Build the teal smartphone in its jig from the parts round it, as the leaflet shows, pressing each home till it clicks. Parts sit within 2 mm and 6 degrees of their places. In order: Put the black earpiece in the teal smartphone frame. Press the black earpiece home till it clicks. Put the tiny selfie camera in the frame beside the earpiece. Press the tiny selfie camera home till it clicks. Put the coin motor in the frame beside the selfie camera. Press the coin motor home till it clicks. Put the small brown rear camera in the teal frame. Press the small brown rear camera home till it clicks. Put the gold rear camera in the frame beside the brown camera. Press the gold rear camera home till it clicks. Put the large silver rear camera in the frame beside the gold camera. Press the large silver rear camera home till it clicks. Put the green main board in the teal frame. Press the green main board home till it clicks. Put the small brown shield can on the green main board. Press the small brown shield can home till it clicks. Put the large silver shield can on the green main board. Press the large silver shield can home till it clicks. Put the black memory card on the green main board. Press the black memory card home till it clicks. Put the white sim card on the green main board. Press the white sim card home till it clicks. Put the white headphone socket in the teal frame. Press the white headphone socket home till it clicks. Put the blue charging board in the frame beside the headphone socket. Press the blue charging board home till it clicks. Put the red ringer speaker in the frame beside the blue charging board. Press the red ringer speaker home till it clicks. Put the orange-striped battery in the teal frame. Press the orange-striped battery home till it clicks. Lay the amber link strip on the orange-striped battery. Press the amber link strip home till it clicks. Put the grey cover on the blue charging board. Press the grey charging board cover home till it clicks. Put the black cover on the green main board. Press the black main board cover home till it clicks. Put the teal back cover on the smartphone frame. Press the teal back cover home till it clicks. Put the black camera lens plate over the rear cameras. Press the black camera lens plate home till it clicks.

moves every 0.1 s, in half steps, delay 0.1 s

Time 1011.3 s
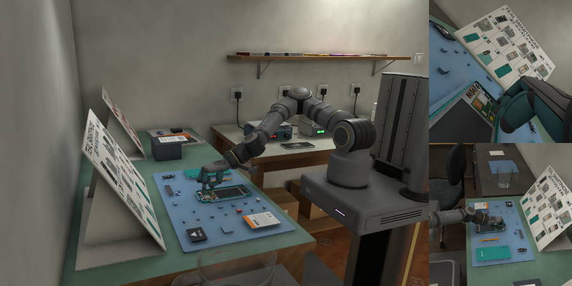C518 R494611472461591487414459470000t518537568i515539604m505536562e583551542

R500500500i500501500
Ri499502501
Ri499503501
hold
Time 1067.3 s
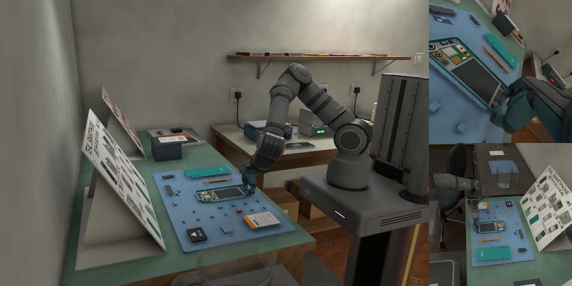C518 R529613471500600500474500596000t515530590i516547591m505537557e568528508

hold
R500500500
hold
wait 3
Rt500501500i500499500
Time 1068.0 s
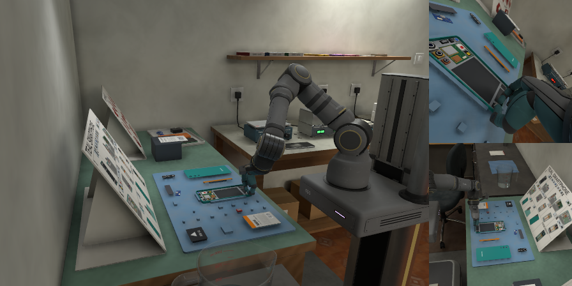C518 R529613471500600500474500596000t515530590i516547591m505537557e568528508

Rt500499500i500501500
Rt500498500i500502500
Rt500497500i500503500
Rt500497500i500503500
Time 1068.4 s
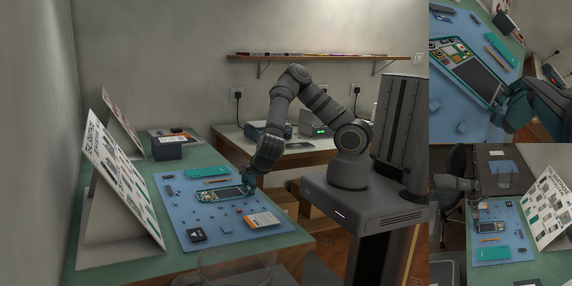C518 R529613471500600500474500596000t515530590i516548592m505537557e568528508

Rt500497500
Rt500497500
R500498500t500498500
R500490500t500499500
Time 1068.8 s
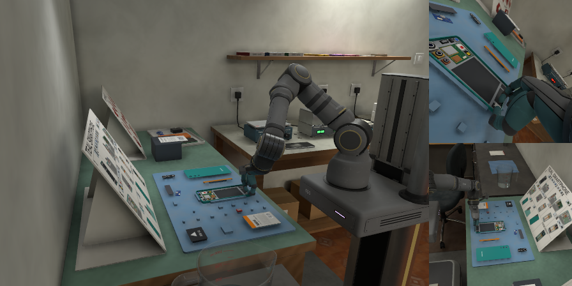C518 R529613471500600500474500596004t515526590i516551592m505537557e568528508

R500482500t500501500i499501500m500500501
R507482493496496499500m500500503e510494510
R514486486493492499500m500500504
R516492482492490497500t500500501i500501500m500500502
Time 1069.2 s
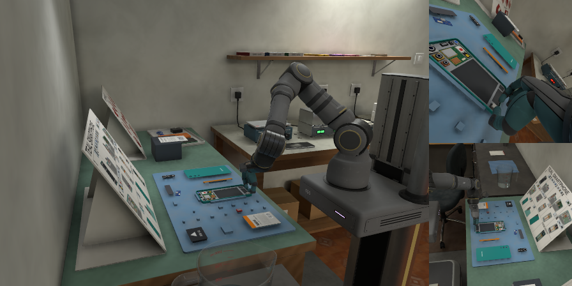C518 R530611470500600499473501596005t515527590i515551592m505537559e569527509

R514494483492490497500m500500502
R508496489m500500502
hold
hold
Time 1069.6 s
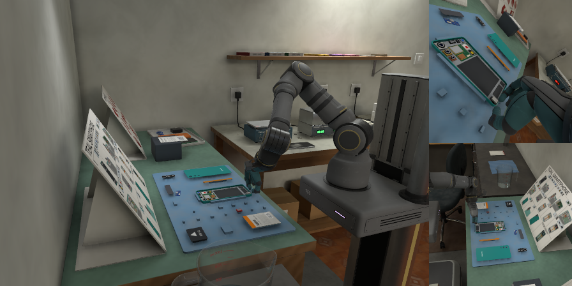C518 R532610468502600495468505595005t515526591i515552592m505536561e570527510

R500500500
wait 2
R497502503t499495500i499505500
R496502504
R493504507497500500500
R492506508i500502500
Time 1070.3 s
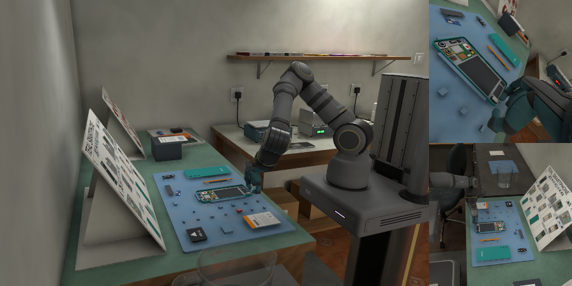C518 R532610468502600495468506595011t514523591i514556592m505537562e570527510

R492506508
R493506507
R496508504
R499514501
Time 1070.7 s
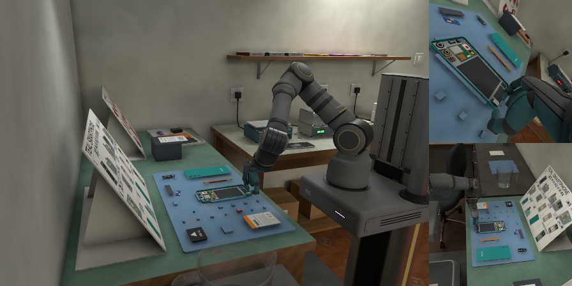C518 R531611469502600494468507594013t514522591i514558592m505537562e570527511

R500516500
R500514500
R499508501
hold
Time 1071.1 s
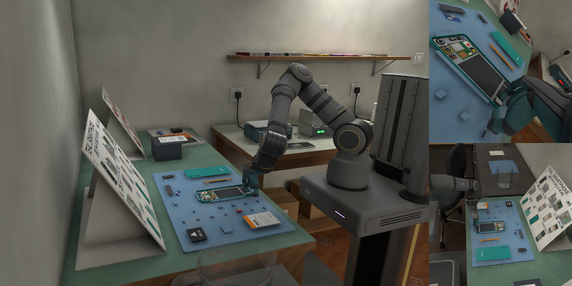C518 R531614469502600494468507594013t514522591i514558592m505537562e569528511

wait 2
R499500499
R500500497499498499500
R499500496
R499500496
R497500494
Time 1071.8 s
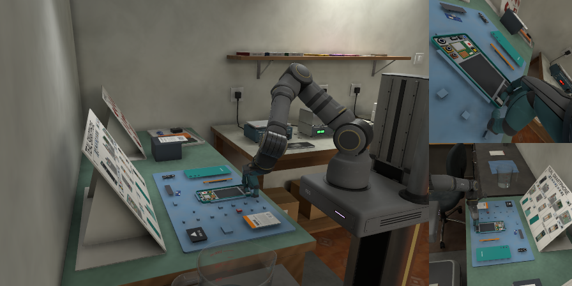C518 R530614469502600493467507594013t514522591i514558592m505537562e569528511

R496500496
hold
hold
hold
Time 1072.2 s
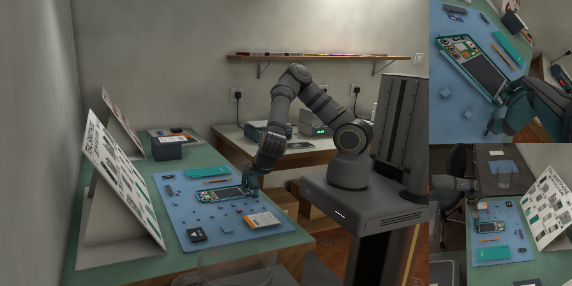C518 R530614468502600493467507594013t514522591i514558592m505537562e569528510

hold
R499500501
R499498504i499500500
R499492504e503502508
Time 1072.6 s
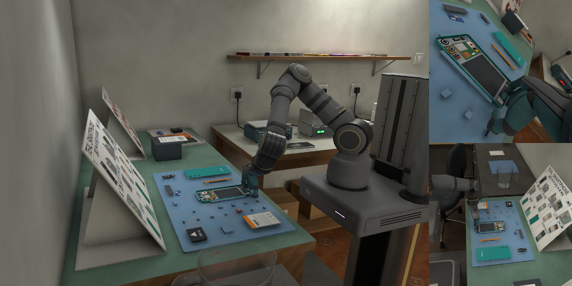C518 R530614468502600493467507594013t514522591i514558592m505537562e569528510

R500486503
R506482497
R510482493503500500500i500500499
R513486493504500501500i500500499
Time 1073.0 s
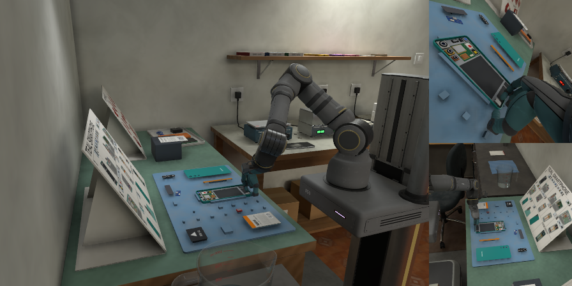C518 R530612468502600493467507594013t514521591i514558592m505537562e569528511

R510488493i500501500
Ri500500501
hold
hold
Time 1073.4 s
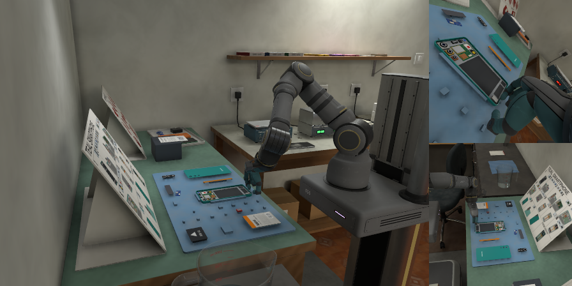C518 R532610467502600495467506594013t514521591i514558591m505537562e570527510

R500500500
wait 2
R496506499t501505500i501495500
R490510496500502500500
R490514496
R492514497i500498500
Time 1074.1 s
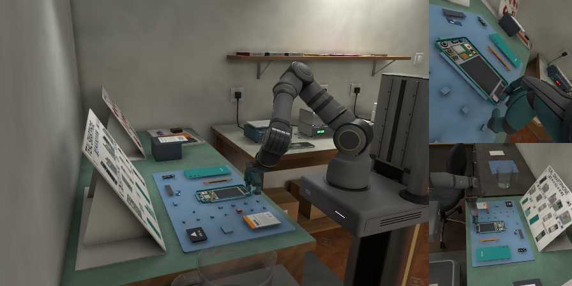C518 R532611467502600495467505594008t514524591i515554592m505537562e569527510

R497516500t500503498i500494497m500500499
R500520500t500498500i500499500m500500501
R500522500t500501499i501496499m499500500
R500522500t500500501i499503502m500500501
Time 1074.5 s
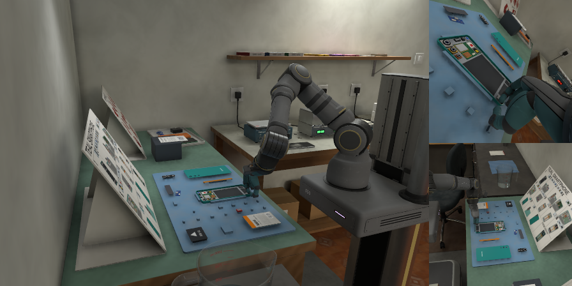C518 R531613467502600495468505595003t515527590i515550590m506537562e568529509

R499524499
R500524497i498505504
R500524497i498506506
Ri498507508
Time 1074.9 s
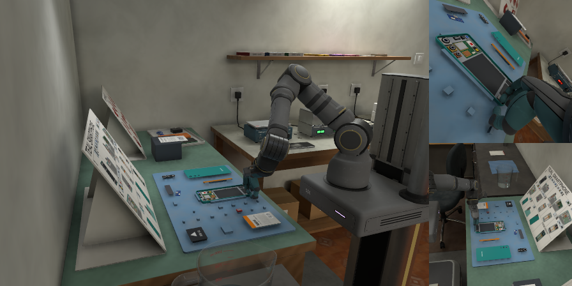C518 R531615467501600495468505595003t515527591i516548587m505536563e567529508

Ri498508509
Ri497509510
Ri497511511
Ri497512511
Ri497513512
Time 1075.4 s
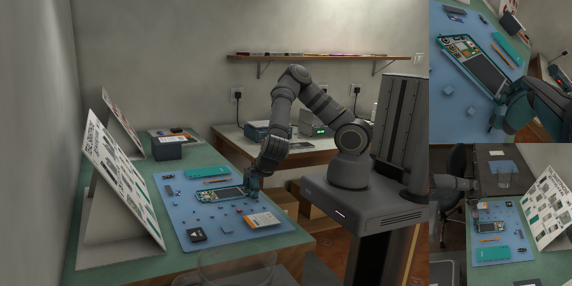C518 R531615467500600496468504595002t515527591i516548587m506536563e567529508

Ri497514512
R500524497499500496500
hold
Ri497515510
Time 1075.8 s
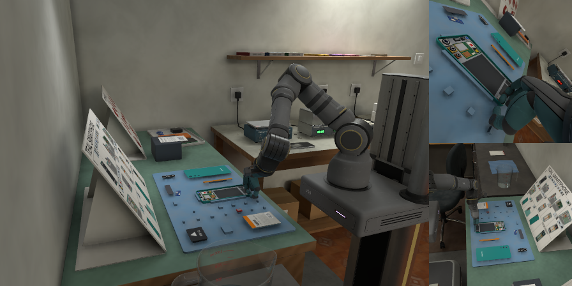C518 R531614467500600496468503595003t515527591i516549589m506536563e567529508

hold
R501512499497500497500i496515509e494510506
R500490500499500499500i496516509e506498508
R486470503499504501500e510492507
R462460507500508503500i497515507e507492501
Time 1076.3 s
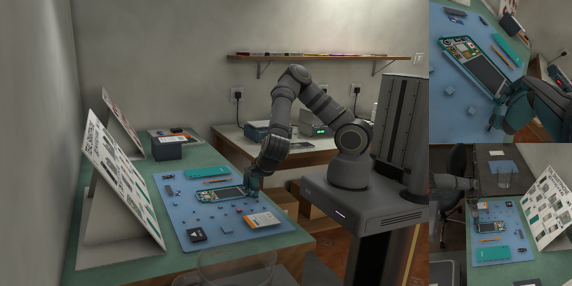C518 R531614466500600496468503595004t515527591i515551592m506536563e567529508

R426460511500514506500e493504493
R391472510499520507500i501494497e473522482
R366484513500524508500i502488494e456538470
R353494514501526510500i502489494e446552460
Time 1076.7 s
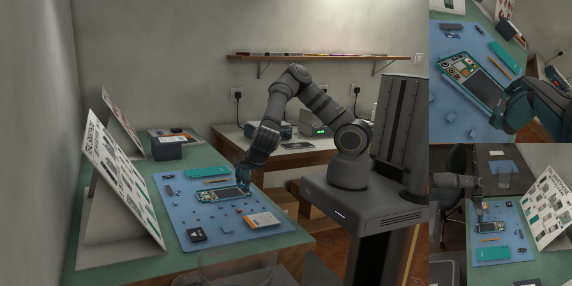C518 R521608468497600496474503596010t515527591i512564598m506536563e567529507

R349498516501526510500i501494496e443560452
R349500516503528511500e442570442
R354504516503526511500e446576432
R361512514503526511500
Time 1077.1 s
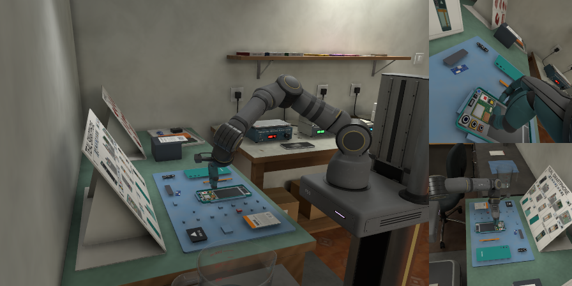C518 R497607470493600498488502599005t515527591i515553592m506536563e558538500

R385518513503520511500
R412520509503516508500
R445518507501510507500
R470510504
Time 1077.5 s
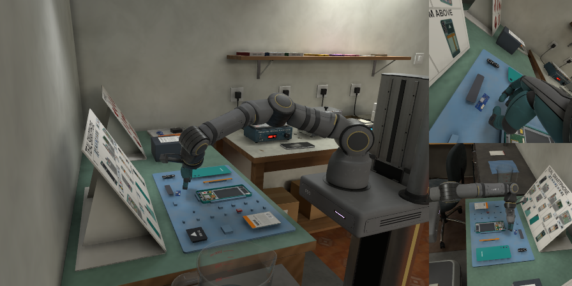C518 R478609472488599500501500600004t515527591i515553592m506536563e551551488

hold
R496502501
hold
hold
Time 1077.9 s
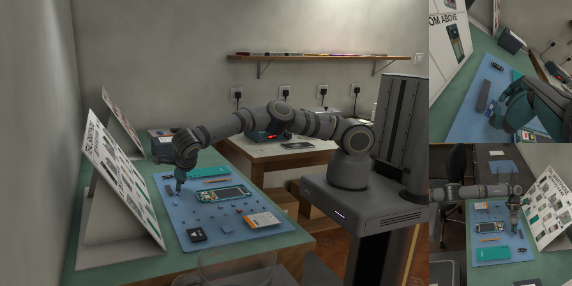C518 R474610472486599501503500600004t515527591i515553592m506536563e550555484

R494508500
R492514500
R493520499
R496518499
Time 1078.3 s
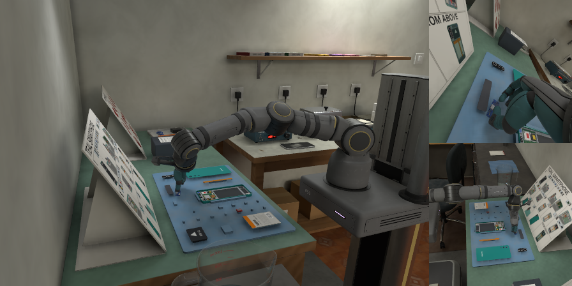C518 R473612472486599501503500600004t515527591i515553592m506536563e550556483

R500516500
R499512501
hold
hold
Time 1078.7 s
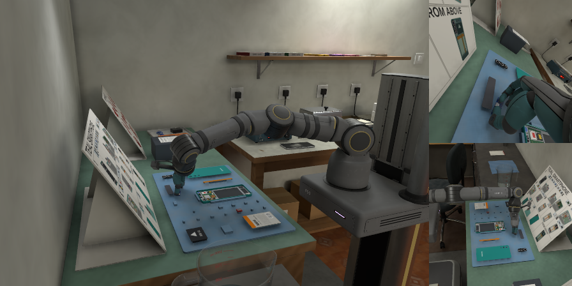C518 R473614472486599501503500600004t515527591i515553592m506536563e549557483

R501500501
hold
hold
hold
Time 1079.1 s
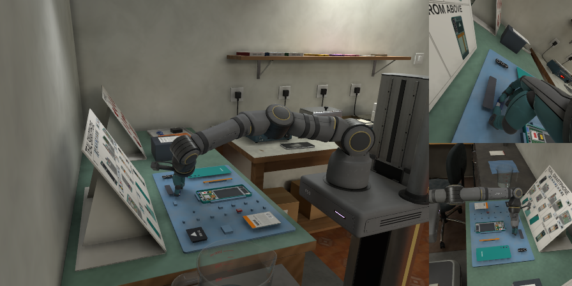C518 R473615472486599501503500600004t515527591i515553592m506536563e549557483

Rt500503500i501495500
hold
Rt500503500i501495500
Rt500503500i500495500
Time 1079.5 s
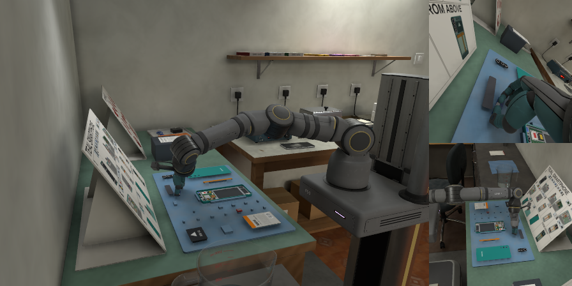C518 R473615472486599501503500600001t515529591i516549592m506536563e549557483

Rt500503500i500499500
Rt500500499i500498499m500500499
Rt501503497i501496497m500500498
Rm500500497
Rt500504498i501495498
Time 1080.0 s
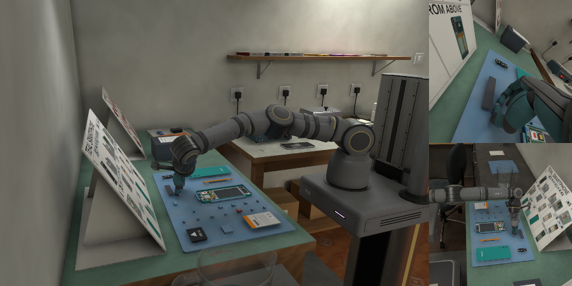C518 R473615472486599501503500600000t515530591i516547592m506537561e549557483

R500496500t500505498i501495498m500500497
R500490500i501494498
R500484500m500500497
R500480500
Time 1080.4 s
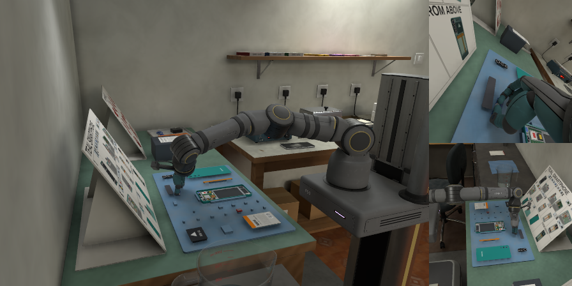C518 R473614472486599501503500600000t515529591i516547592m506537558e550557483

R500478500
R500482500t501506497m500500497
hold
hold
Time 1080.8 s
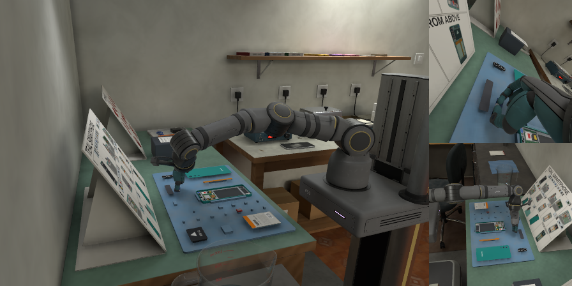C518 R473611472486599501503500600000t515529591i516547592m506537555e550556483

hold
R500498503i501495496m500501499
hold
R501498501500498500500
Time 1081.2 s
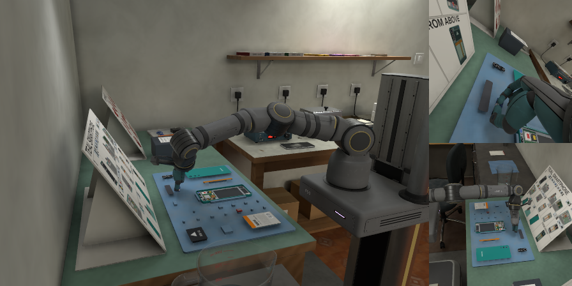C518 R473611472486599501503500600000t515529591i516547592m506537554e550556483

R507496501500486500500
R514492500500472500500e511462554
R525488503499452501500
R535488504499436501500
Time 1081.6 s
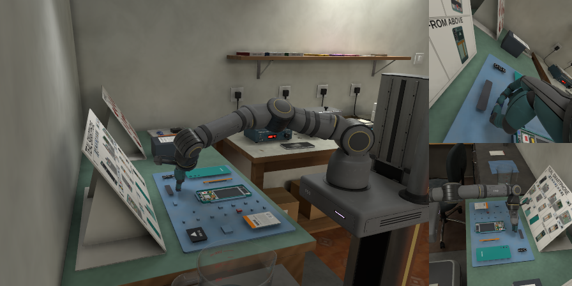C518 R474610472486599500494500600000t515529591i516547592m506538553e550553486

R542488506500426500500
R545490506500422500500e551430590
R547494504500422497500e554442585
R545498503499422499500e557452579
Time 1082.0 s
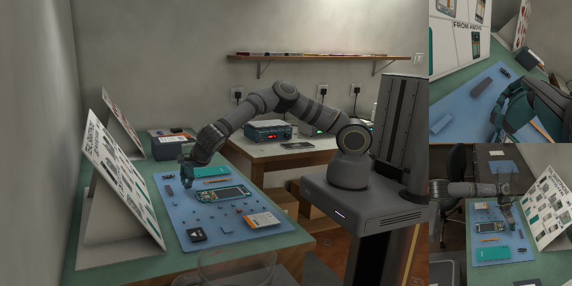C518 R480608473486599494456499590000t515529591i516546591m506538553e556541500

R544500504499422499500e560458573
R544500504499422499500e561464569
R544500504499422499500e561470566
R544500504500420500500e559480565
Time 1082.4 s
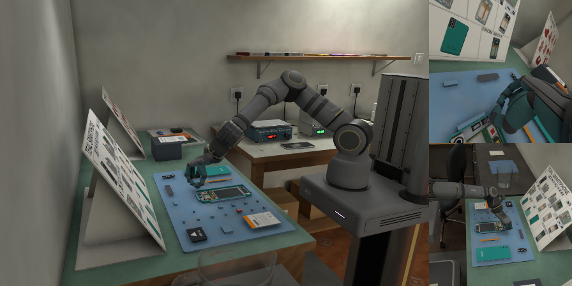C518 R487608473491599489422500563000t515529591i516546591m506538553e566534513

R541498504500420500500e559486562
R541498504500420500500e558496561
R541498504499422499500e554506559
R541500504499422499500e550516561
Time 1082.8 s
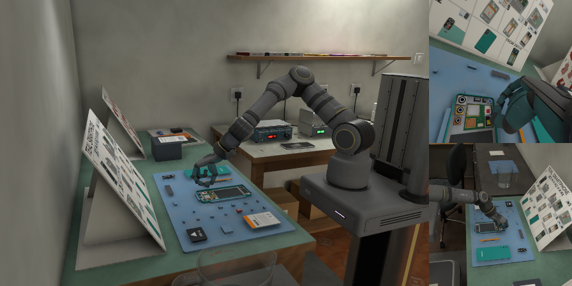C518 R494608474497599487403500523000t515529591i516546591m506538553e575531523

R541498504500422500500e544530564
R540498506500422500500e538548566
R540498503499422501500e531570571
R540500503497422500500e526586568
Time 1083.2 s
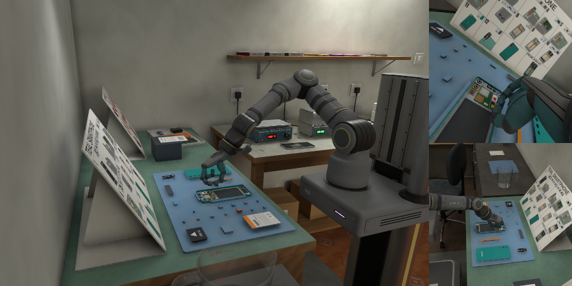C518 R502608474503599487402500480000t515530591i516546591m506538553e583534533

R540500503499420499500e517600562
R540500503499420499500e510602549
R540500503500420500500e503598537
R541500501500420500500
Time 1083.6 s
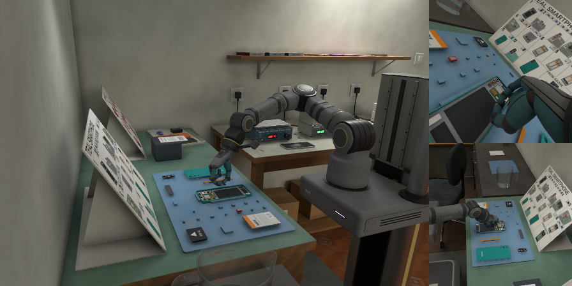C518 R508608475509599489419500441000t515530591i516546591m506538553e586548543

R542500503500420500500
R541500501500420500500
R541502501500420500500
R542506500500420500500i500496499m500500499e470546490
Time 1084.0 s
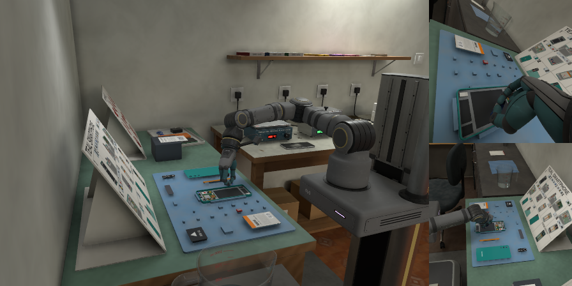C518 R515608475512599493452500412000t515530591i516546591m506538553e585561546

R542508500501420499500
R541510501501422499500
R538512501501426499500
R535512501500432497500
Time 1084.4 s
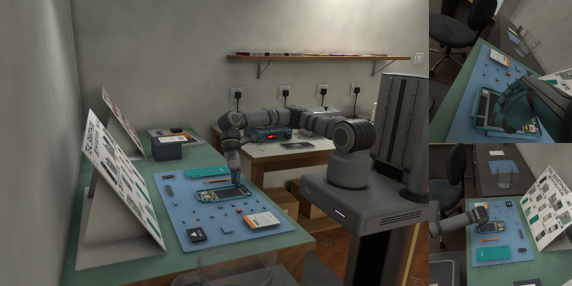C518 R522609476514599499494500400000t515530590i515547592m506538552e581567544

R530510501499446499500e477514486
R521508501500460500500e484514490
hold
R506502500
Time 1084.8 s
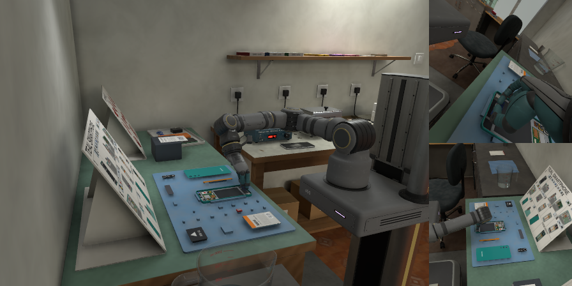C518 R527611476514599503523500403000t515530590i515547592m506538552e577569542

hold
Ri501494496
hold
hold
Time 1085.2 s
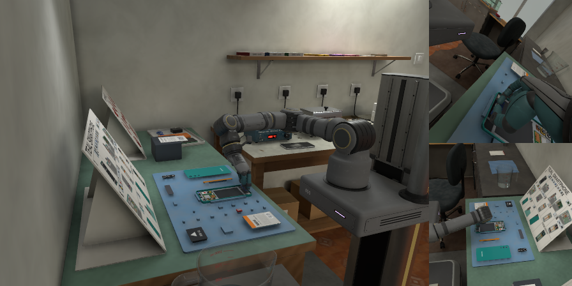C518 R527611476513599504526500403000t515530591i515547592m506538552e577570541

R499506499
R500510497
R500514497
R501514499500498500500
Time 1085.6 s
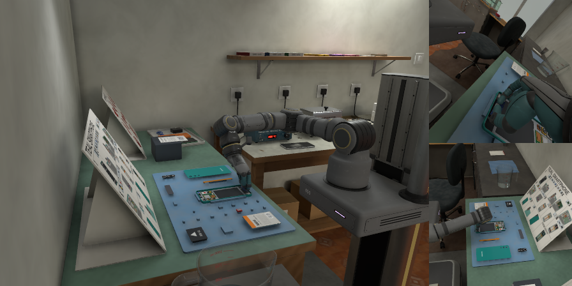C518 R527612476514599504526500403000t515529591i515547592m506538552e576570541

hold
hold
hold
hold
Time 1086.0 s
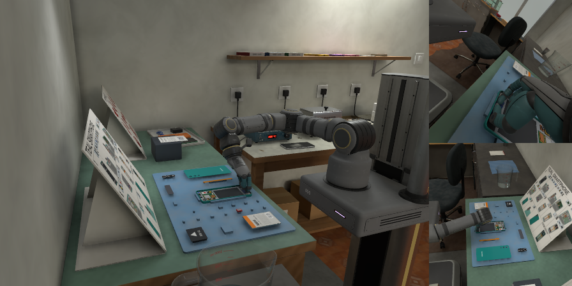C518 R527614476513599504527500404000t515529591i515547592m506538552e576571541

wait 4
Rt500503499i501497499
Rt500501500i500499500
Rt500499500i500501500
Rt500498500i499502500
